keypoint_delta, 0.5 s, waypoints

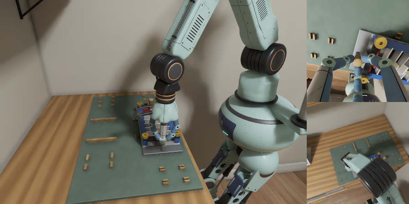R 41 426 543, 0 100 0, 11 0 99, 20, tips 0 -18 146, 15 9 146, -16 9 146. Base. Camera 1353, 1 47 88, 100 -2 0

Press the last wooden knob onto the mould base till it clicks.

R500498500499501486502501514t500492501i506504501m495503500
